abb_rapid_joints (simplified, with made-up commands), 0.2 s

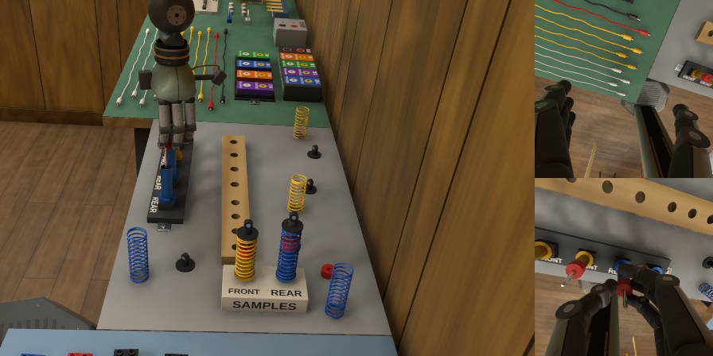R joints 118 17 -128 120 -57 11 -89, 425 -108 934, -1 -8 -100, 10 -99 8, 15, tips 0 -17 145, 23 2 145, 0 15 146, -23 6 146. L joints 140 49 -130 122 -74 26 -114, 445 276 1079, 0 0 -100, 0 -100 0, 126, tips 0 76 145, 23 -74 147, 0 -74 147, -23 -74 147. Torso joints 750. Base. Camera 312 -1001 1451, 27 79 -55, 96 -27 8
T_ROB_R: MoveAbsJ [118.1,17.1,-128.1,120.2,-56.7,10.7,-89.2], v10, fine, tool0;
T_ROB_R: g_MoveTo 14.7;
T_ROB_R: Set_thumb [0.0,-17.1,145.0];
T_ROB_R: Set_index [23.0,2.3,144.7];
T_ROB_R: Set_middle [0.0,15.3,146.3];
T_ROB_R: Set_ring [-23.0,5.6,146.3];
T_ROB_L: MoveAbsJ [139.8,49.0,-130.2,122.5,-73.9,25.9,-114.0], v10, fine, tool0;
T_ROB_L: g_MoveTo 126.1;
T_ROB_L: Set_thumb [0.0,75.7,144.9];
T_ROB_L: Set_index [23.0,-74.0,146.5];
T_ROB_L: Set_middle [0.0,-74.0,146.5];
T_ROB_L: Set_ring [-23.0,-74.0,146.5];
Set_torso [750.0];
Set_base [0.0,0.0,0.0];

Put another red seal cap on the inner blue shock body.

T_ROB_R: MoveAbsJ [118.1,17.2,-129.0,120.3,-55.5,10.2,-88.4], v20, fine, tool0;
T_ROB_R: g_MoveTo 0.5;
T_ROB_R: Set_thumb [0.0,-7.1,140.9];
T_ROB_R: Set_index [23.0,1.1,144.0];
T_ROB_R: Set_middle [0.0,4.3,142.3];
T_ROB_R: Set_ring [-23.0,2.2,144.7];
T_ROB_L: MoveAbsJ [139.7,49.0,-130.2,122.5,-73.8,25.7,-114.0], v10, fine, tool0;
Set_torso [751.2];
Set_base [0.1,0.0,0.0];
